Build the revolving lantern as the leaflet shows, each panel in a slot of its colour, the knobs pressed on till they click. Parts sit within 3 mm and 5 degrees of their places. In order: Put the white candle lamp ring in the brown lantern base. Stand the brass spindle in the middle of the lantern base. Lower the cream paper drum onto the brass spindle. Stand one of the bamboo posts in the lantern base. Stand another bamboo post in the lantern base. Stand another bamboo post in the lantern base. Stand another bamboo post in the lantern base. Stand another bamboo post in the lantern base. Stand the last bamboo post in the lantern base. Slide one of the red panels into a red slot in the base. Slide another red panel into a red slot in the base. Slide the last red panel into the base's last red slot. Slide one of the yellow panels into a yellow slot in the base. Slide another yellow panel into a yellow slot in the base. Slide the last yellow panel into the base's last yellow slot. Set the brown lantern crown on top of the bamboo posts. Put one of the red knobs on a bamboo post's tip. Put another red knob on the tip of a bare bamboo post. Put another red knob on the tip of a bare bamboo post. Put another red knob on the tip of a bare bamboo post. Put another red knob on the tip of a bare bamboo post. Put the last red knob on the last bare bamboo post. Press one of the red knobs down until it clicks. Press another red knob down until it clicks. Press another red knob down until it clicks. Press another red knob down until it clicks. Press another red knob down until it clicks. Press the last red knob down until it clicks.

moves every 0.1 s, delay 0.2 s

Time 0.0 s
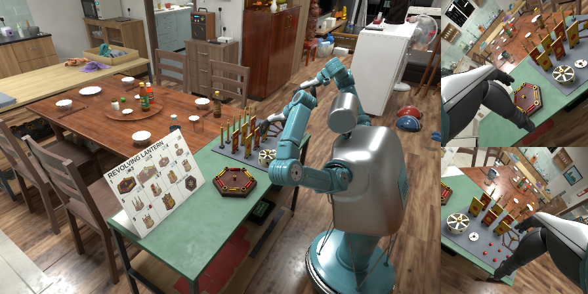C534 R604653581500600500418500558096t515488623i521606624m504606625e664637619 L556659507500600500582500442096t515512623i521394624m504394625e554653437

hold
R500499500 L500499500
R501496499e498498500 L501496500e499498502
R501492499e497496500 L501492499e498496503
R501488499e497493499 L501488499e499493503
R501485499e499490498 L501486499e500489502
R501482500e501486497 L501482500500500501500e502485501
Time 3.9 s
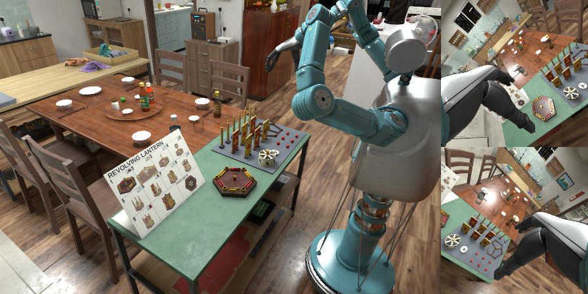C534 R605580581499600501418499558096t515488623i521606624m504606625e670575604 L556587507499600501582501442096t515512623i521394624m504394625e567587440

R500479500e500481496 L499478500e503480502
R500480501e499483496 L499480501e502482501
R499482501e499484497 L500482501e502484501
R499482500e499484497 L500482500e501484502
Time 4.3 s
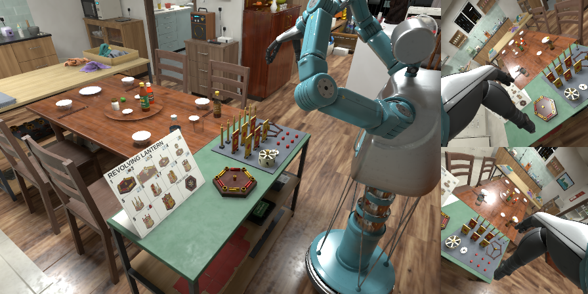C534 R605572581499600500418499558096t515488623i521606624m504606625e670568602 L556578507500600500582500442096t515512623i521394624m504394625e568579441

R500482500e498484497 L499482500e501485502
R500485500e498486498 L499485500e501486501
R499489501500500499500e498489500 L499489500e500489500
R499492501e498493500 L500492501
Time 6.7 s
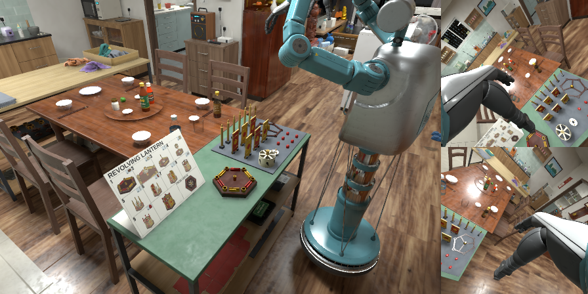C534 R624562650500600500429500571096t515488623i521606624m504606625e693559662 L563568585501600500571499429096t515512623i521394624m504394625e565570523

B529459478
B525464481
B521471485
B515480489
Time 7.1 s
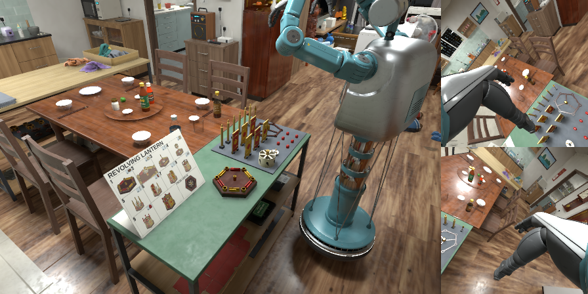C534 R637562681500600500435500576096t515488623i521606624m504606625e705559684 L572568621500600500565499424096t515512623i521394624m504394625e568570554

B509488494
hold
hold
hold
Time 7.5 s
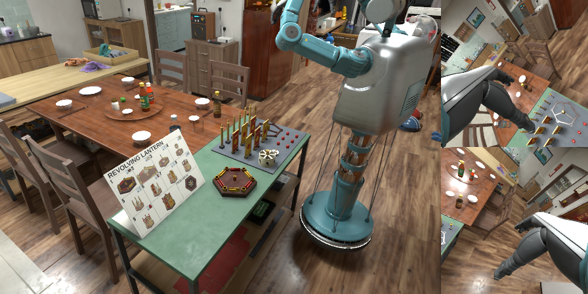C534 R641562690500600500437500577096t515488623i521606624m504606625e709559691 L575568631500600500563499423096t515512623i521394624m504394625e569570564

hold
hold
L500509495500501500500t500497501i500503501m500503500e497504489
L499520487t500492501i500508501m500509500e493512480
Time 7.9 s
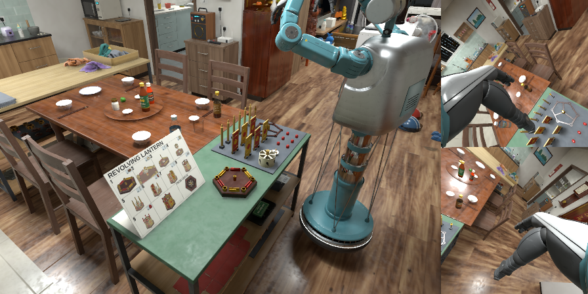C534 R641561689500600500437500577096t515488623i521606624m504606625e709559691 L575568630500600500563500423096t515512623i521394624m504394625e569570564

L498533482500502500500t500488501i500511501m500512500e490522473
L499544481500503500500t500488500i500512500m500512500e490529468
L499550482500503500500t500489500i500511500m500512500e493529463
L499551482500502499500i500504500m500503500
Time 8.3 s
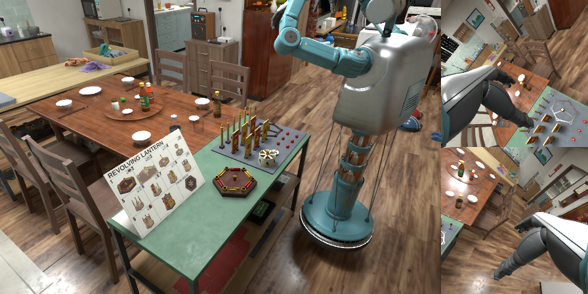C534 R641561689500600500437500577096t515488623i521606624m504606625e709559691 L574581624500600500561500421079t515500624i521407626m504406625e566579553

L499551481500503499500t500497500m500501500
L499551481t500496500i500501500m500501500
L499551482500502500500t500486500i500509500m500506500
L500551482500503500500t500499500i500501500m500502500
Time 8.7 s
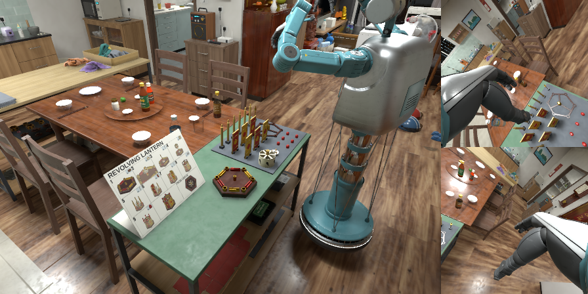C534 R641561689500600500437500577096t515488623i521606624m504606625e709559691 L574603616500600500558500419067t515493624i521411626m504411625e566590536

L499551482500503500500t500503500i500499500m500501500
L499551482500503500500i500497500
L499551482
L499551482500502500500
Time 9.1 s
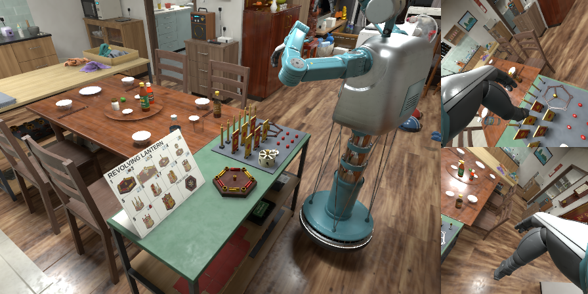C534 R641561689500600500437500577096t515488623i521606624m504606625e709559691 L574622609500600500555500417062t515490625i521414626m504414625e572595518

L499551482500503499500t500501500
L500551481500503499500
L499551481500502500500
L499551482500502500500
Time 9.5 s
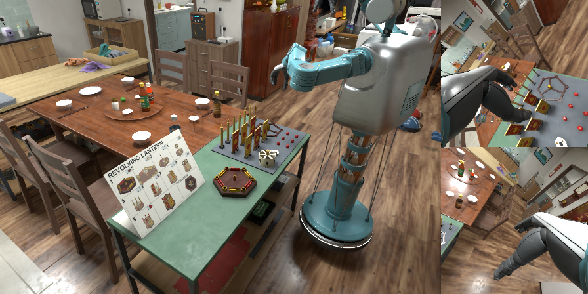C534 R641561689500600500437500577096t515488623i521606624m504606625e709559691 L574644602500600500552500415064t515492625i521414626m504414625e580594507

L499551483500503500500
L499551482
L499551482500502500500
L499551482500503500500
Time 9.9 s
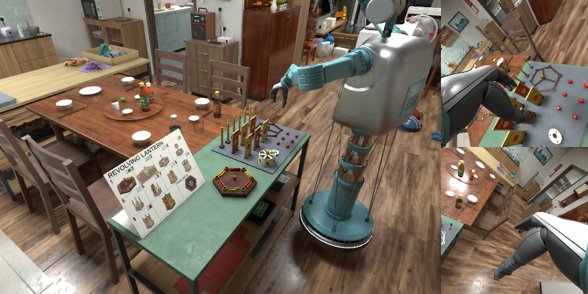C534 R641561689500600500437500577096t515488623i521606624m504606625e709559691 L574666594500600500549500413064t515493625i521414626m504414625e582593504

L499552482
L498552482500502501500
L499551483500503501500
L499551483500503500500
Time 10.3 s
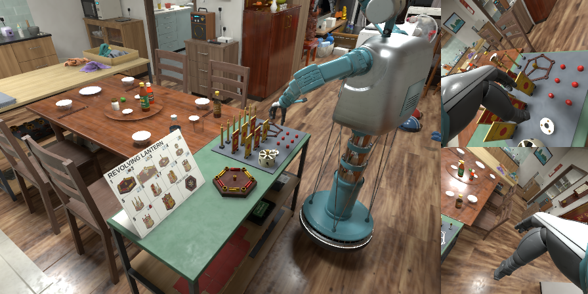C534 R641561689500600500437500577096t515488623i521606624m504606625e709559691 L574689586500600500546500411064t515493625i521414626m504414625e580598506

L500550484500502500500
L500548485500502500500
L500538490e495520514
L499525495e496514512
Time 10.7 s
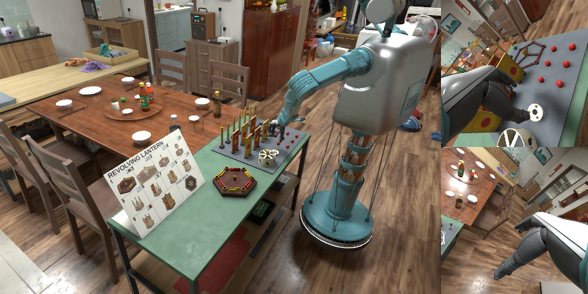C534 R641561689500600500437500577096t515488623i521606624m504606625e709559691 L574710579500600500543500409064t515493625i521414626m504414625e577608512

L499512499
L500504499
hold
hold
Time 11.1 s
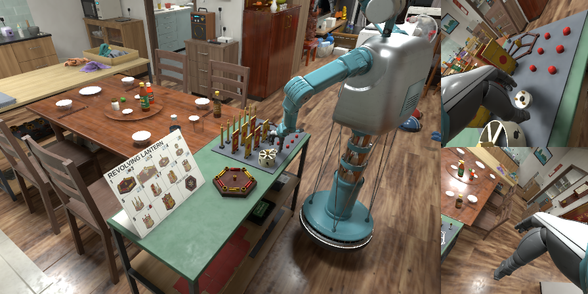C534 R641561689500600500437500577096t515488623i521606624m504606625e709559691 L574720577500600500542500409064t515493625i521414626m504414625e576612515

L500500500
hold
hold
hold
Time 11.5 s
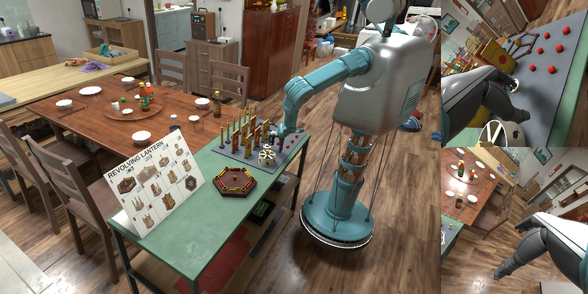C534 R641561689500600500437500577096t515488623i521606624m504606625e709559691 L573720577500600500542500409064t515493625i521414626m504414625e576612515

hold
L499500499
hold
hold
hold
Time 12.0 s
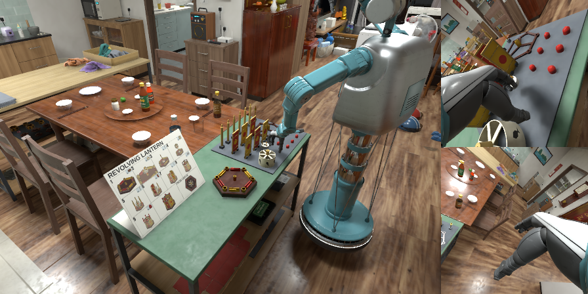C534 R641561689500600500437500577096t515488623i521606624m504606625e709559691 L573720576500600500542500409064t515493625i521414626m504414625e576611515

L500495501501496500500
L499491502503491500500
L499492503504486500500
L498494504504483500500
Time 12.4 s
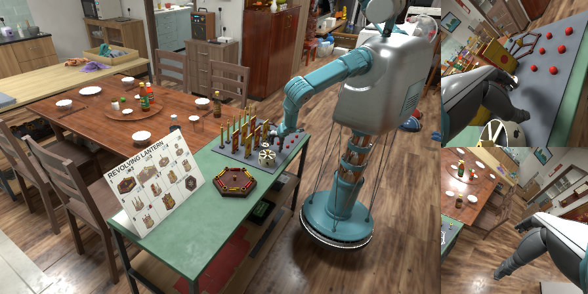C534 R641561689500600500437500577096t515488623i521606624m504606625e709559691 L573718577500600502547501412064t515493625i521414626m504414625e576611514

L498496505505482499500
L498497504505482499500
L498498505505482500500
L498499505505481500500
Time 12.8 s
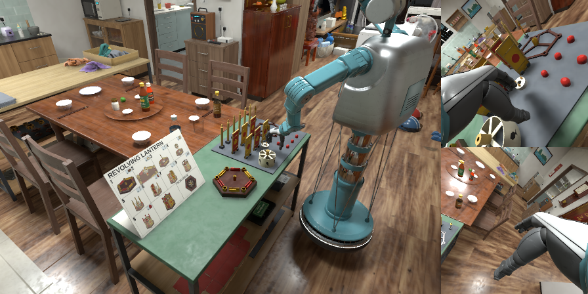C534 R641561689500600500437500577096t515488623i521606624m504606625e709559691 L572716579499600509571507430064t515493625i521414626m504414625e576612514

L499499504505481500500
L499499504505482499500
L498500504505482499500
L498500505505482500500
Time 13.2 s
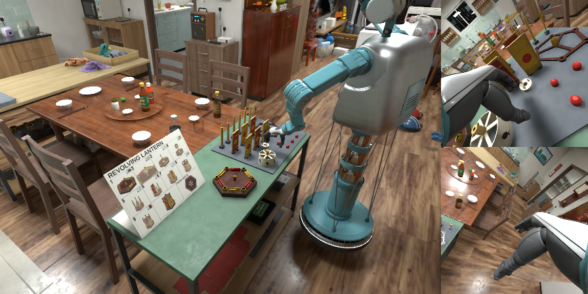C534 R641561689500600500437500577096t515488623i521606624m504606625e709559691 L571715581497599515586511450064t515493625i521414626m504414625e576616517

L499500504504482500500
L499500504504482500500e498511511
L499501504505481499500
L498501505505481499500
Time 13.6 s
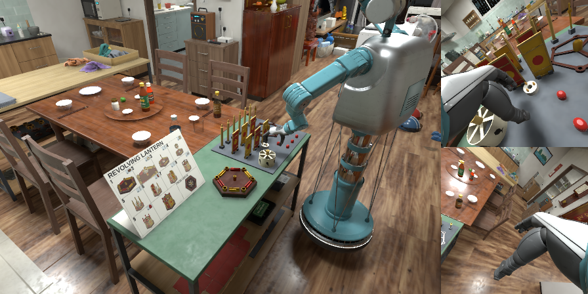C534 R641561689500600500437500577096t515488623i521606624m504606625e709559691 L571715583492598521596513475064t515493625i521414626m504414625e576621520

L498501505504482500500
L498501505504482500500
L499501505505482500500
L499501505505482500500
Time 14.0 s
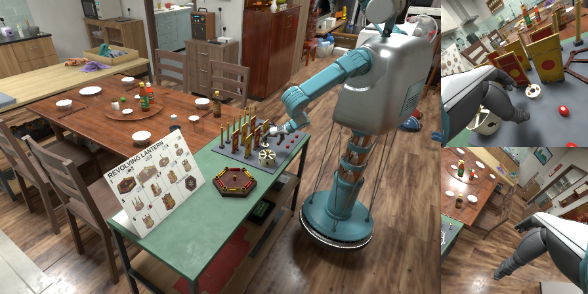C534 R641561689500600500437500577096t515488623i521606624m504606625e709559691 L569716585487596525599513503064t515493625i521414626m504414625e576626525

L499501505505481499500
L498501505505481499500
L498501505505482500500
L498502505504482500500
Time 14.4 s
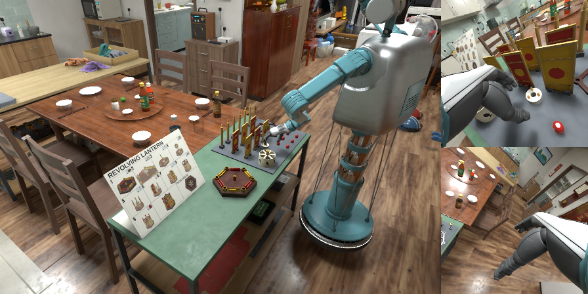C534 R641561689500600500437500577096t515488623i521606624m504606625e709559691 L568716587480594528594511531064t515493625i521414626m504414625e578632529

L498502506504482500500e508516508
L498502506505482499500e512519504
L498503505505481499500e515521503
L498504506505481500500e516522504
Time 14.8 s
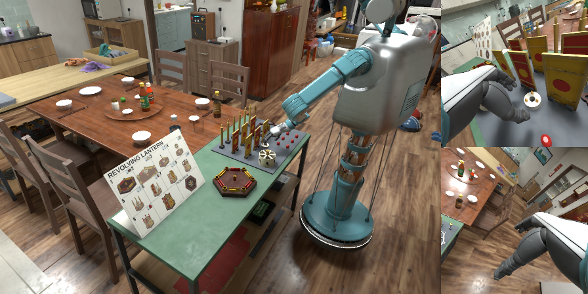C534 R641561689500600500437500577096t515488623i521606624m504606625e709559691 L567717589473592528583507556064t515493625i521414626m504414625e581639532

L497505506505482500500e516521506
L497506506504483500500e516519507
L496507506503487500500e513516508
L497508505502491500500e510512506
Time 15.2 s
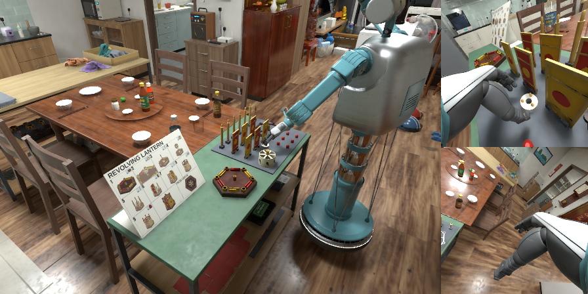C534 R641561689500600500437500577096t515488623i521606624m504606625e709559691 L566719592466590526563502578064t515493625i521414626m504414625e587648535

L498505502
L499501501501499500500
hold
L500500500500500500500
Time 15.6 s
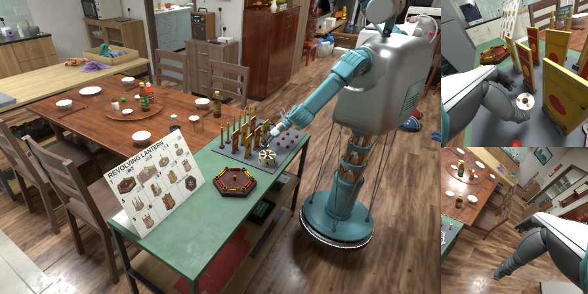C534 R641561689500600500437500577096t515488623i521606624m504606625e709559691 L565721593464590525558500581064t515493625i521414626m504414625e590651537

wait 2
L497508503t500498500i500502500m500503500e506506502
L494516505i500501500m500501500e512511505
L494519505t500494500i500503500m500502500e514513505
L494515505t500501500i500499500m500501500e513511505
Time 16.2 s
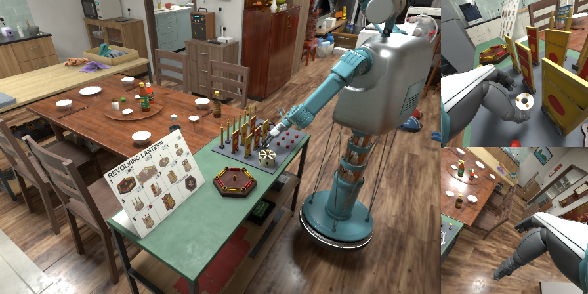C534 R641561689500600500437500577096t515488623i521606624m504606625e709559691 L564723594464590525558500581062t515492625i521414626m504415625e592653538

L497509503t500496500i500503500m500503500e508507503
Lt500501500i500501500m500500501
hold
L500503501
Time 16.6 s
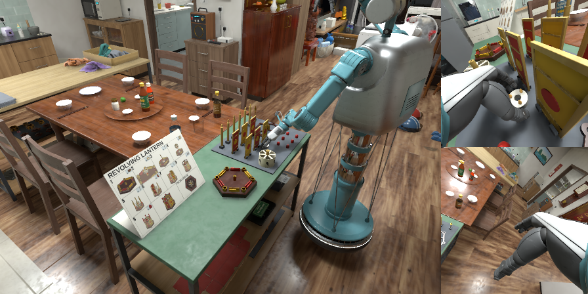C534 R641561689500600500437500577096t515488623i521606624m504606625e709559691 L562728595464590524558501582057t515489625i521416626m505417625e596656539

Lt501494500i500507500m499500501
Lt501488500m499502501
Li500507500m500501501
Li500506500
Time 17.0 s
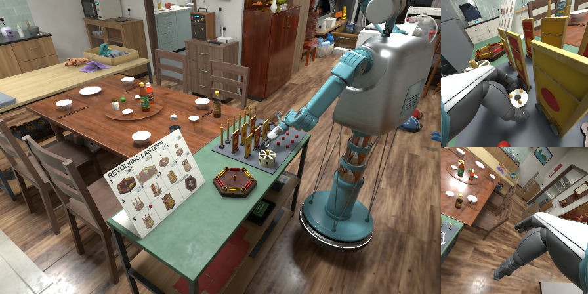C534 R641561689500600500437500577096t515488623i521606624m504606625e709559691 L562728595464590524558502582053t516487625i521420626m504417625e596656539

Lt501496500i500506500
L500503501i500506499m500501500
hold
hold
Li500504500
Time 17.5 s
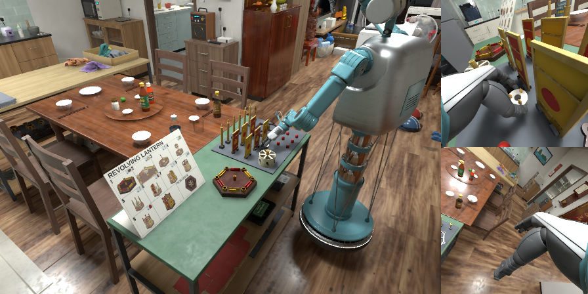C534 R641561689500600500437500577096t515488623i521606624m504606625e709559691 L562728595464590524558501582044t517481625i521425626m505417624e596656539

Lt500495499
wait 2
L505490497e504501490
L509477492e508501480
L509463483501501500500e510497469
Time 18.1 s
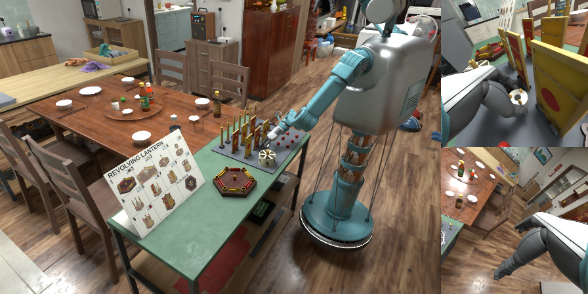C534 R641561689500600500437500577096t515488623i521606624m504606625e709559691 L562727595464590524558501582044t517480625i521425626m505417624e597657538

L508456476501502500500e510493462
L500457467500503500500e510487457
L491463461500503500500e509481453
L481473457500504501500e503471452
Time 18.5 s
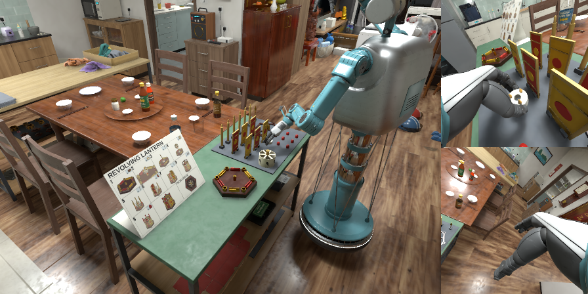C534 R641561689500600500437500577096t515488623i521606624m504606625e709559691 L566712587465590526560499580044t517480625i521425626m505418625e601654523

L474482454500506501500
L469489455499506501500
L467495457499506500500e495456467
L465499457500506500500e509468471
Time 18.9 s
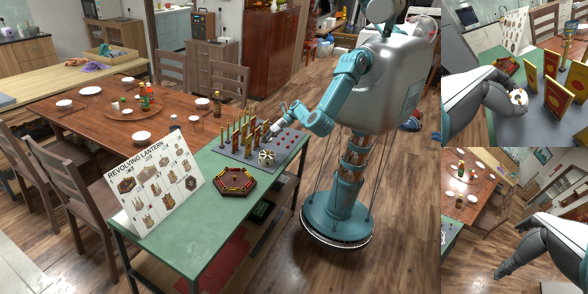C534 R641561689500600500437500577096t515488623i521606624m504606625e709559691 L556701566467590529566500575044t517480625i521425626m505418625e599637504

L465500456500506500500e512473475
L464500456500505501500e517482479
L463501457500505501500e522493483
L464502456499506501500e521499488
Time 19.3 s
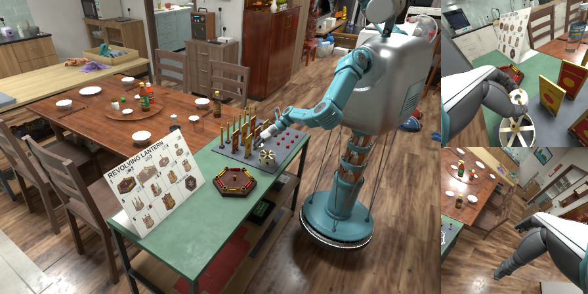C534 R641561689500600500437500577096t515488623i521606624m504606625e709559691 L544701550470590531572500570044t517480625i521425626m505418625e604625493

L464503455499506501500e517502492
L465506456500505501500e508503497
L466510457500505500500e496498501
L468518461500505500500e485498507
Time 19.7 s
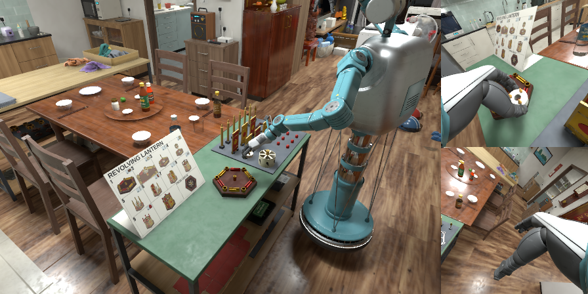C534 R641561689500600500437500577096t515488623i521606624m504606625e709559691 L528702531472590534578500563044t517480625i521425626m505418625e610624489

L471523466500504501500
L481524477500503501500
L491521489
L498513498
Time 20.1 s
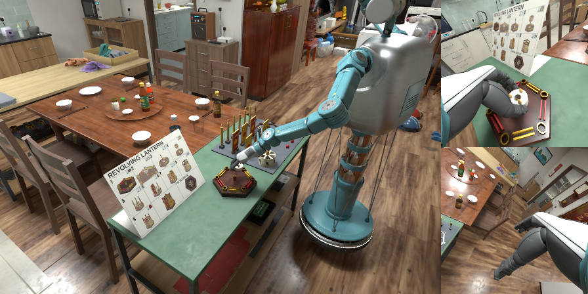C534 R641561689500600500437500577096t515488623i521606624m504606625e709559691 L515711514475590536582500557044t516480625i521425626m505418625e604625493

L500505500
hold
hold
hold
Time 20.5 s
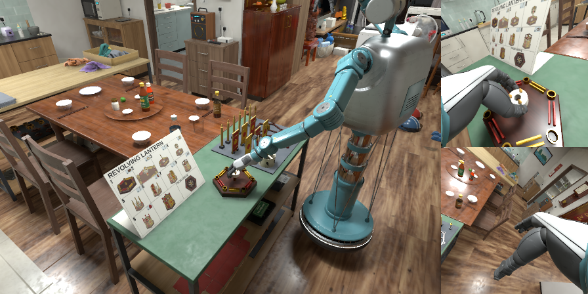C534 R641561689500600500437500577096t515488623i521606624m504606625e709559691 L515714513475590536582500557044t517480625i521425626m505418625e603628495

L500501499498500501500
L499502498497500502500
L500502499
L500502500
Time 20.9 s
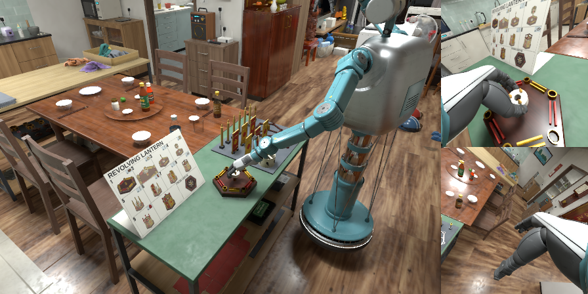C534 R641561689500600500437500577096t515488623i521606624m504606625e709559691 L515715513474590534582503557044t516480625i521425626m505418625e604630495

L500504500
L500505500
L500506500
L500507500
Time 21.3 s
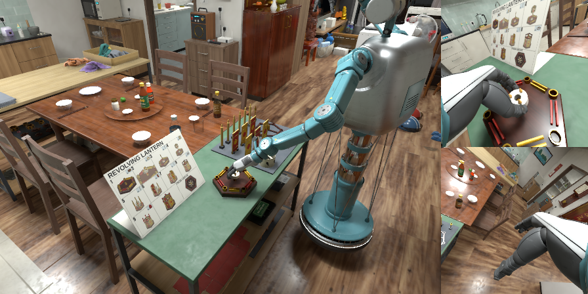C534 R641561689500600500437500577096t515488623i521606624m504606625e709559691 L515717513473590534582503557044t517480625i521425626m505418625e604631496

L500510499
L500511500
L500512500
L500511500
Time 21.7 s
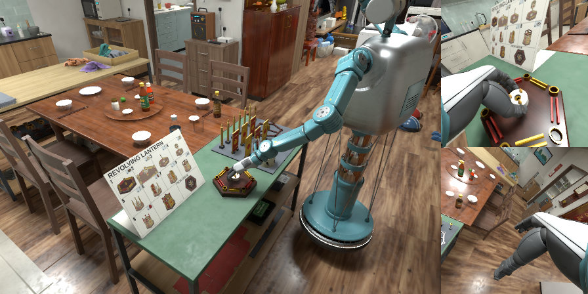C534 R641561689500600500437500577096t515488623i521606624m504606625e709559691 L515721513473590534582503557044t517480625i521425626m505418625e604634498

L500507500
hold
L500502500
hold
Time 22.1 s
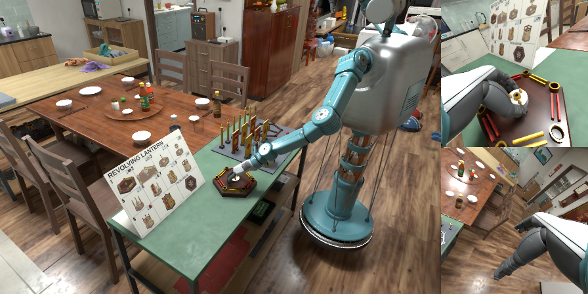C534 R641561689500600500437500577096t515488623i521606624m504606625e709559691 L515723513473590534582503557044t517481625i522425626m505418624e604637500

Lt500496500i500503500
L500501500t500499500i500501500
Lt500501500i500499500
Lt500501500i500499500m500498500
Lt500502500i500498500m500497500
Lt500502500i500497500m500496500
Lt500507500i500493500m500492501
Lt499510500i500490499m500488501
Lm499487501
Li499496499m499490500
